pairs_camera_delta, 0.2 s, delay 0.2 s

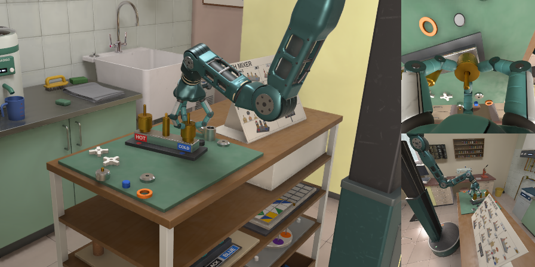R -37 -20 1375, -4 93 35, 31 35 -89, 42, tips 0 -31 137, 24 14 136, -24 14 136. Base. Camera 568, 4 -94 -35

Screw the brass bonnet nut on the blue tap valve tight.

position x=-1 y=+0 z=+1 rotation rx=-1.7 ry=+44.2 rz=+16.8 grip=-16 thumb thumb_x=+0 thumb_y=+9 thumb_z=-4 index index_x=-12 index_y=-7 index_z=-6 middle middle_x=+12 middle_y=-7 middle_z=-7 | base forward=+0 left=+0 turn_left=+0.0
